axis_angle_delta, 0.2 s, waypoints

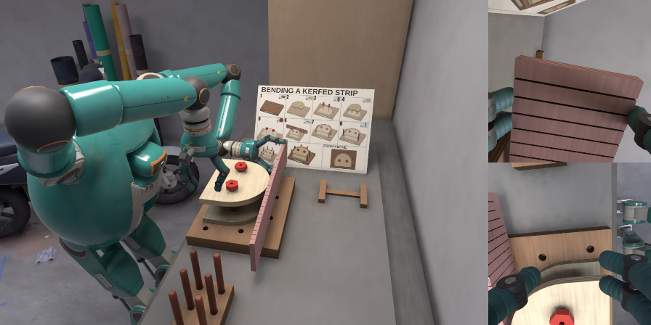R 381 -135 245, 0 -1 -100, -100 4 0, 48, tips 0 -33 146, 12 32 147, -12 32 147. L 502 263 99, 100 -9 0, 2 14 99, 89, tips 0 54 145, 12 -50 146, -12 -53 147. Base. Camera 675 -774 739, -24 81 -53, 97 25 -6

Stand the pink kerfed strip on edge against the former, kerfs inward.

right position: 0.0 0.0 0.0; gripper: 4.8; index: 0.0 0.0 0.0; middle: 0.0 0.0 0.0
left position: -0.1 0.0 -0.3; rotation: -1.00 -0.05 -0.02 1.1; gripper: 7.4; thumb: 0.0 -2.5 -0.1; index: 0.0 1.9 -0.1; middle: 0.0 2.3 -0.1
base: 0.0 0.0 0.0
